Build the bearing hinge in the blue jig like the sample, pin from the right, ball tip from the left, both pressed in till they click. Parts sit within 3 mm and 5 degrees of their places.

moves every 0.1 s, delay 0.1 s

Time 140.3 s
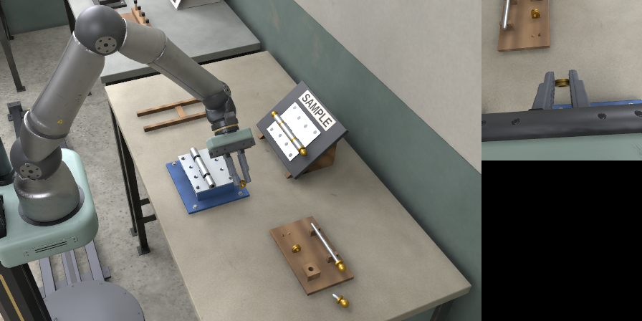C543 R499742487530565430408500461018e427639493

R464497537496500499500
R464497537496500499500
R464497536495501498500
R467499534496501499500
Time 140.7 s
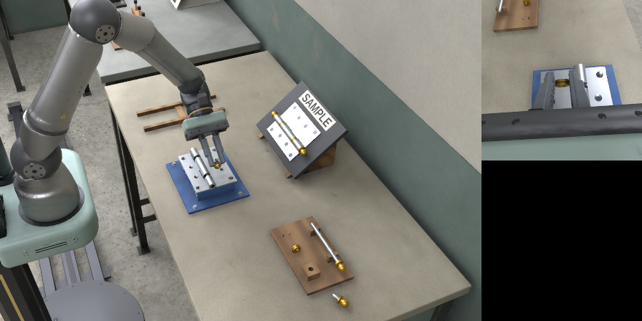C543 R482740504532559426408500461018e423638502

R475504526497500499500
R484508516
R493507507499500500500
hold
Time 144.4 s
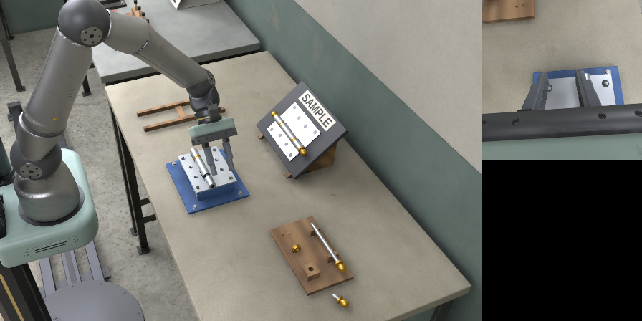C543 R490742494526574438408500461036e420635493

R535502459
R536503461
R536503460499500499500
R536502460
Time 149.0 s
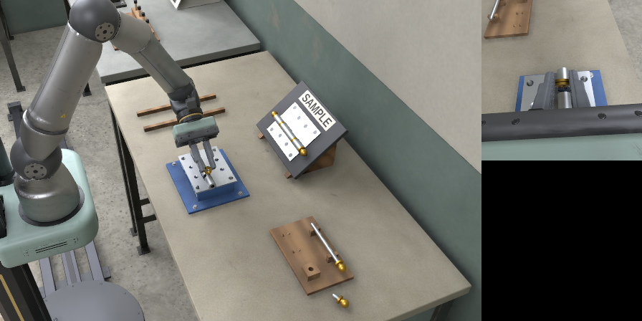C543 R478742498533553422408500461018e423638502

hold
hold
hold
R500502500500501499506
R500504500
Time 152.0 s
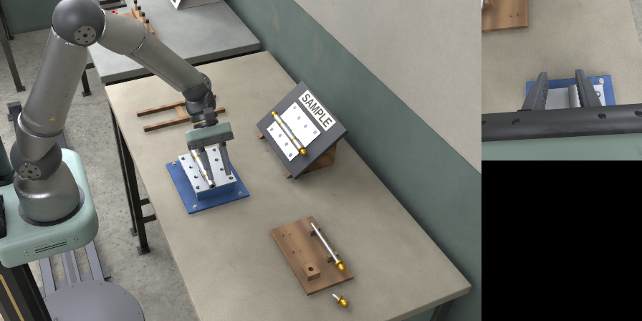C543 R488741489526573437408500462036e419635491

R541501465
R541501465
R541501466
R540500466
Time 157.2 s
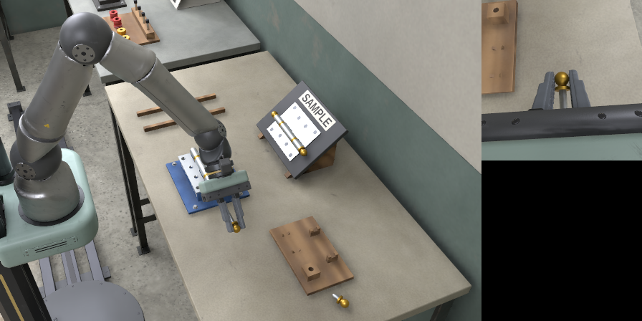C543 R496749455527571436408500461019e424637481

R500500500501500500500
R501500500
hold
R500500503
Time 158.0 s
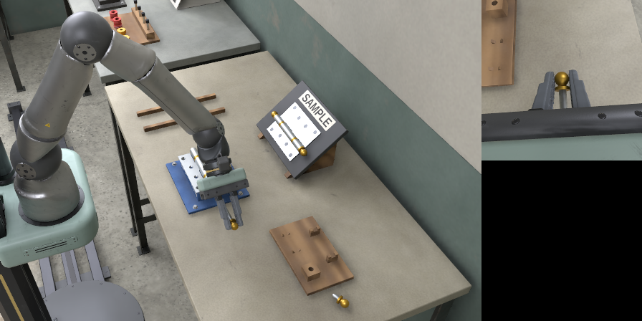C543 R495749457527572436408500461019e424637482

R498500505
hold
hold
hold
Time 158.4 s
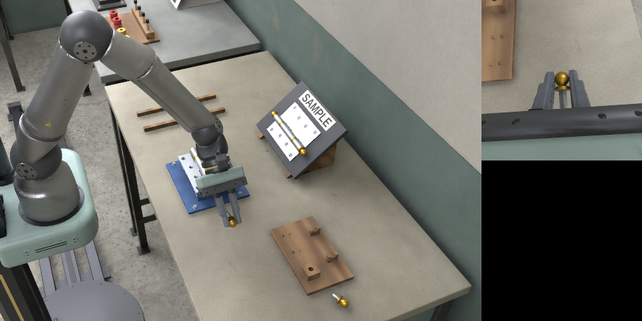C543 R495750459527572436408500461019e423637482

R496500509
R492500519
R490499525
R489499526
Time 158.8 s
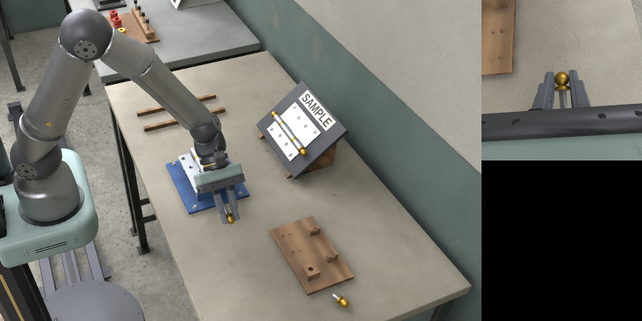C543 R493750463527572436408500461019e423637484

R489500526
R489500526
R489500526
R488500529
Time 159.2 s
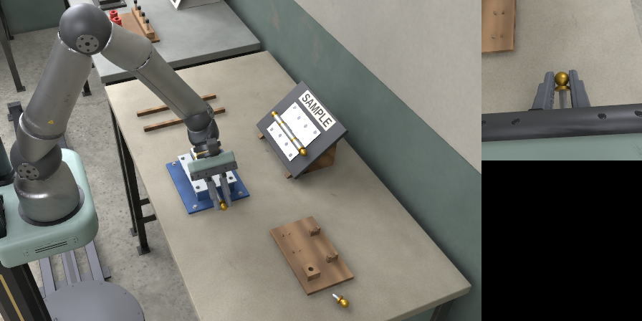C543 R489749473527571435408500462019e422636488

R489500526
R491500522
R493500518
R494500515
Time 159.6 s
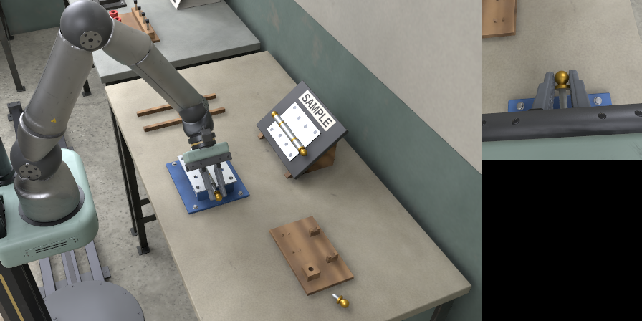C543 R485749481527571435408500461019e422636491

R495500513
R495500512
R496500511
R496500511
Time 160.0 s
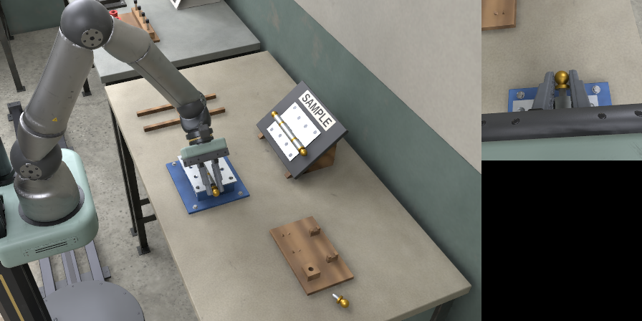C543 R483749485527571435408500461019e421636492

R496500511
R496500510
R496500509
hold
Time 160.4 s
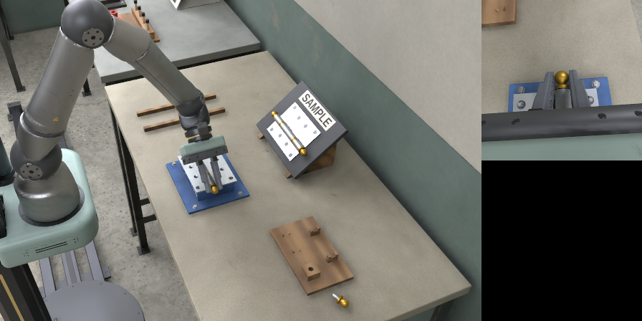C543 R483749487527571435408500461019e421636493

R499500503
R501500498501500501500e501501494
R501500497
hold
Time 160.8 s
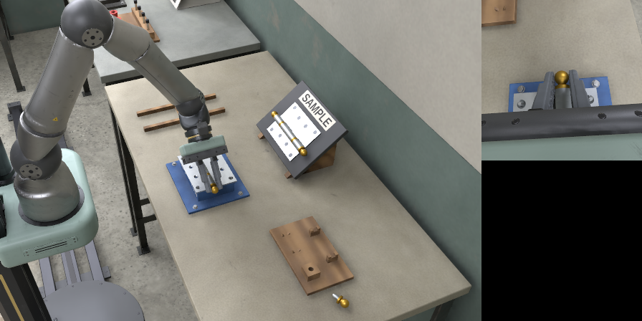C543 R483749487527571435408500461019e422636492

hold
R501500499500500500517
hold
hold
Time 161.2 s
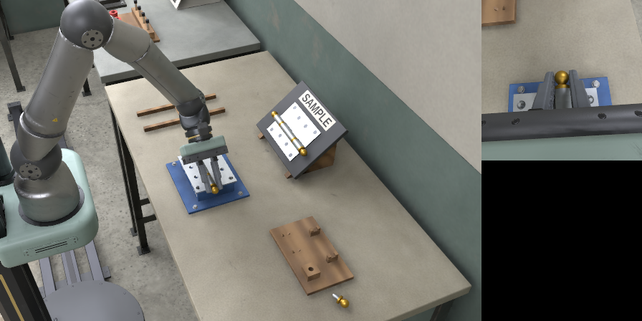C543 R483749487527572436408500461020e422636492

R500501499
R500494499
R502481497
R510478488500499500500
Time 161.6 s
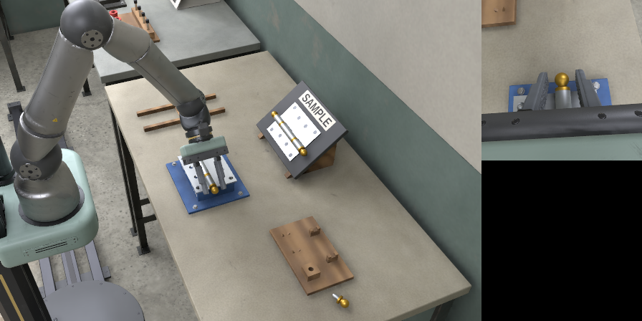C543 R483748486527572436408500461036e421636492

R524485475500496500500
R534495465500494500500
R537500462500494500500
R538503462500494499500
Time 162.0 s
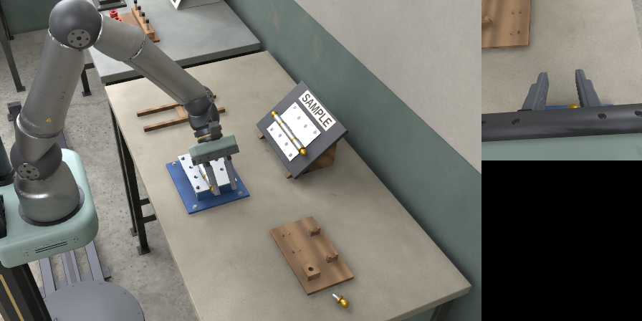C543 R492742476530572437410500457036e418634488

R539504461499493499500
R538503461499493500500
R538503462500494500500
R538503462500494499500e517513479
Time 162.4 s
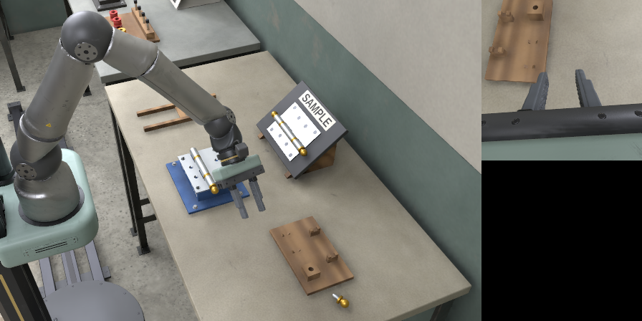C543 R509743459536571440414500449036e425638481

R539504461500493499500
R539504461500493499500
R538503462500493499500
R538503462500493499500
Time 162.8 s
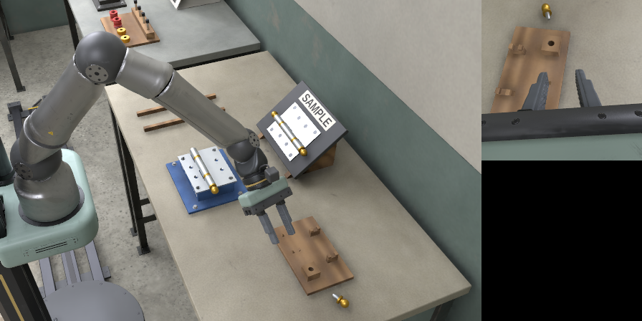C543 R526745442542571444419500441036e432644472

R539504462500493500500
R539504462499494500500
R539503462500494499500
R536507465500494499500
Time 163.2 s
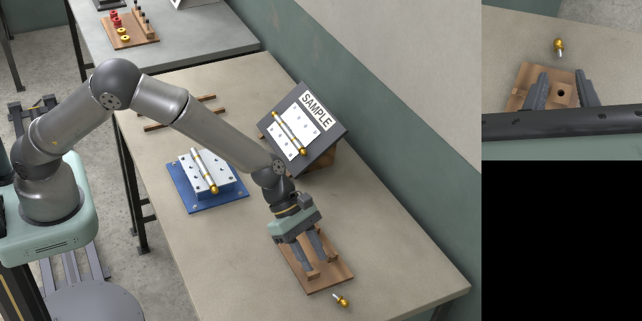C543 R543746425547571447425499433036e440654462

R531514468500494499500
R523520479500496499500
R511524491500498499500
R503520499
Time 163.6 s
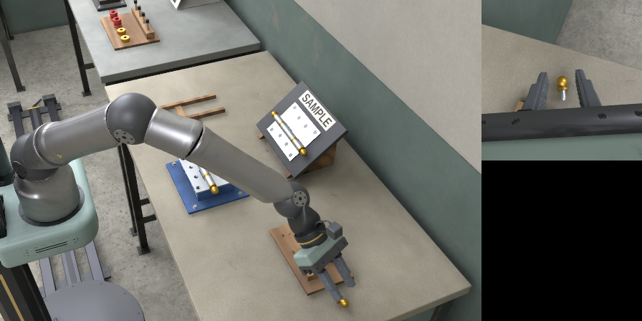C543 R556751411551571451431500428036e447666453

R500510501
hold
hold
hold
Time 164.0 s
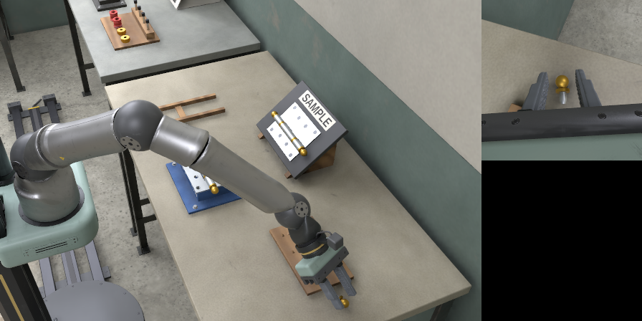C543 R556757411552571452431500427036e449669453

R500505500
R500509500500501500500
R501508501
R501503501500500500464
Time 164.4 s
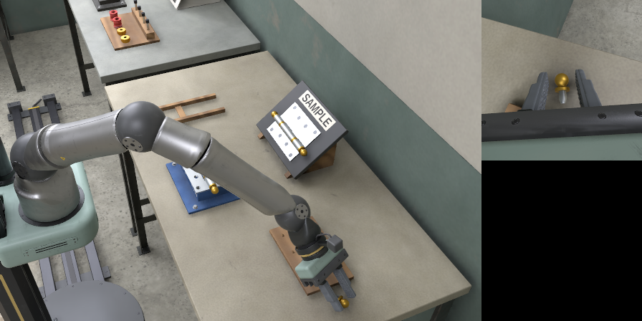C543 R556759411551571451431500428036e450670453

hold
hold
hold
R500499499
R500488500
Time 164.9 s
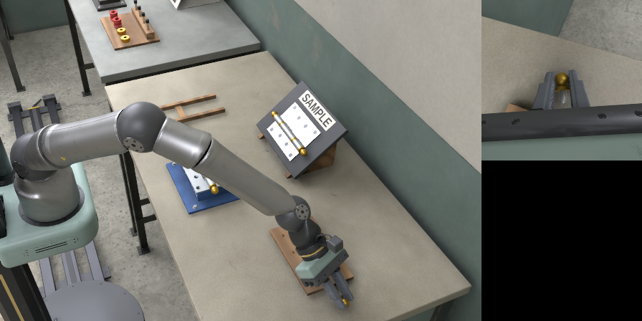C543 R557759411551571451431500428018e451670453

R499475501500499500500
R494466508500495500500
R489466516500490500500
R482476528500483500500
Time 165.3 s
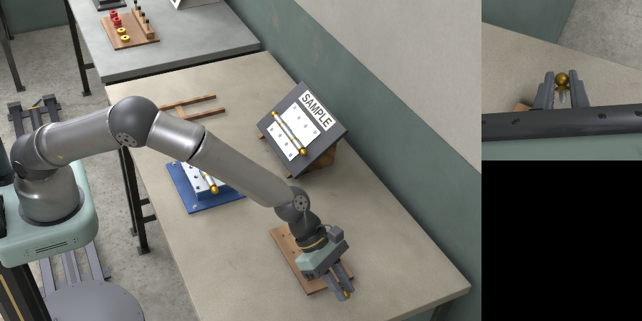C543 R556750413553571453433500425018e446665453

R477490539500477501500
R473496544500474501500
R471498546500472500500
R469499547501471500500e472478502
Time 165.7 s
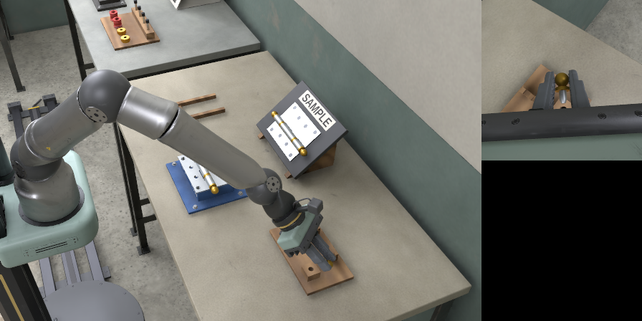C543 R546743428565571471460500408018e434651455

R469499548501471500500e476480507
R468498547500471500500e480482514
R467500548500472501500
R466500547501472501500
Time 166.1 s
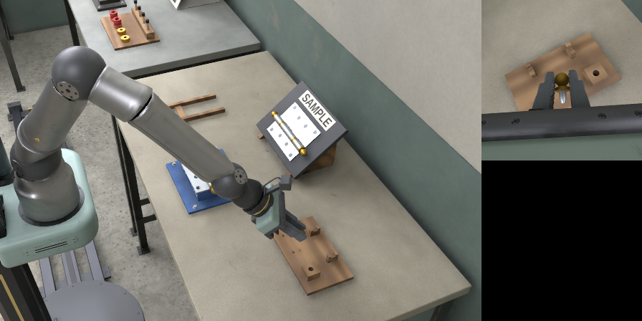C543 R533742449571570501503499400018e423642459

R466499547501471500500
R466499547500471500500
R466498546500471501500
R466498546500471501500
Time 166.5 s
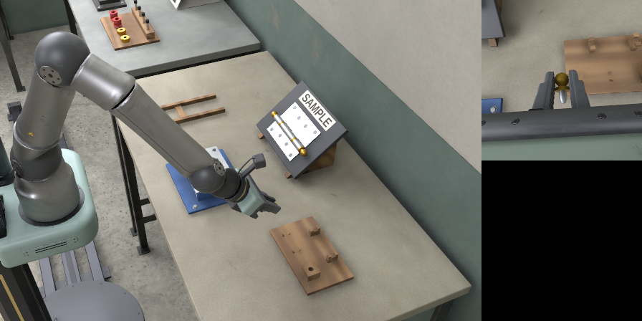C543 R518741469564570531544499410018e416637463

R465498546501472500500
R465498546501472500500
R464498546500471501500
R464498545500471501500
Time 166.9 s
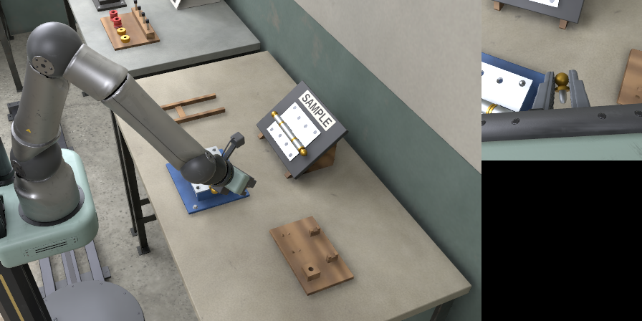C543 R503740489546570554577499436018e413634466

R464497544500471500500
R464497543500471500500
R464498543501471501500e503500505
R464498542501471501500e504500505
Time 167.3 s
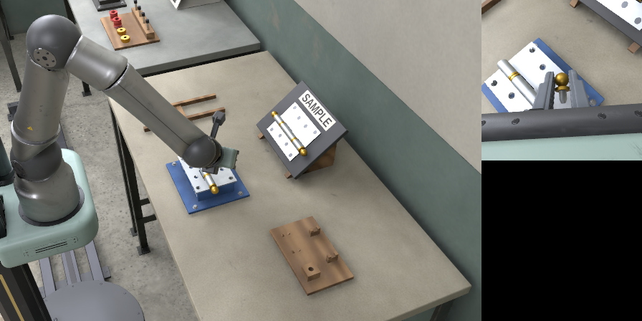C543 R486739509518571568597499475018e412633470

R463497541500472500500e505500508
R465498540500473500500
R468500535500475500500
R476510526500481500500
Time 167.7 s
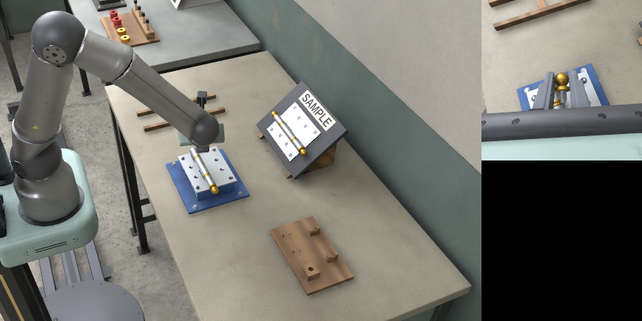C543 R470738527488571569598500518018e414633474

R483520517500486500500
R493526507
R499525500500498501500
R500515498
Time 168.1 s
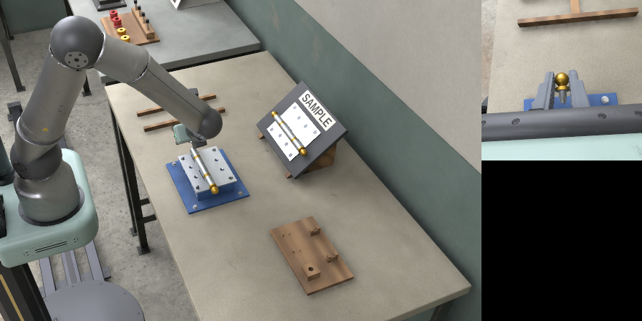C543 R463745535473571565592500539018e422637474

hold
hold
hold
R501499498501500500500
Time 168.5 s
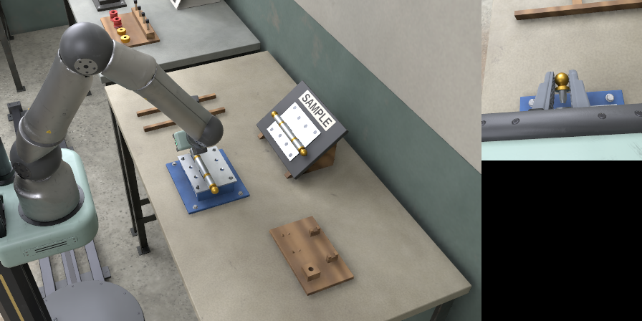C543 R463749535472571565592500539018e425639474

R502499497503501500500
R503499496
R503500495
R503500494
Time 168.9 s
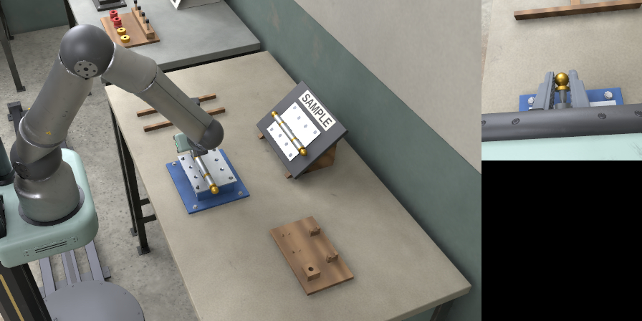C543 R463749534473569567592499538018e425639472

R503500493
R503500493
R504500492
R504500492
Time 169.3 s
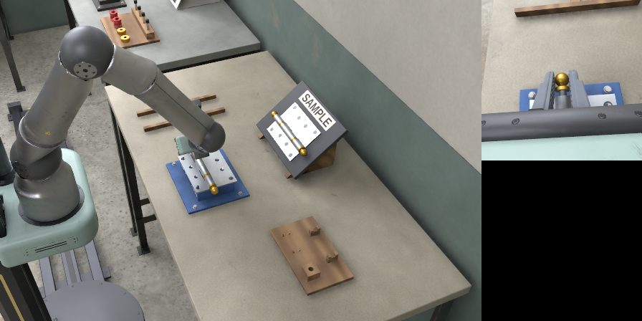C543 R464749531473569567592500538018e425640471

R505500491499500500500
R505500491
R505500492
R505500492
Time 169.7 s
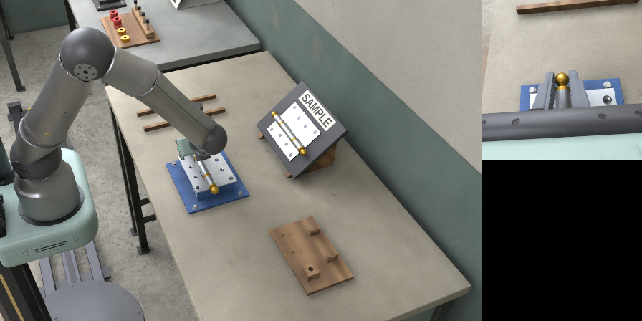C543 R465749530471568567592500539018e426640471

hold
R503500497
R501500502
R501500502
